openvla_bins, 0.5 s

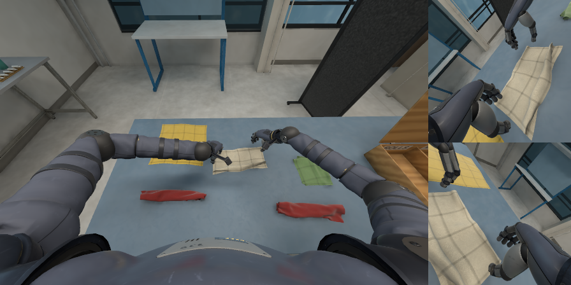R 241 16 786, 0 58 81, -50 -70 50, 52, tips 15 13 124, 21 80 126, 4 80 125, -13 80 122, -28 82 109. L 11 74 735, 0 58 81, -43 73 -52, 50, tips 15 -14 125, 21 -79 125, 4 -79 125, -13 -80 122, -28 -82 110. Base. Head 0 54. Camera 716, 0 -58 -81

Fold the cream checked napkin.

108 128 128 128 91 79 139 128 128 128 128 128 128 128 129 128 128 128 128 128 128 128 128 138 119 127 164 176 140 128 129 128 128 128 128 128 127 128 128 127 128 129 127 128 128 128 128 128 128
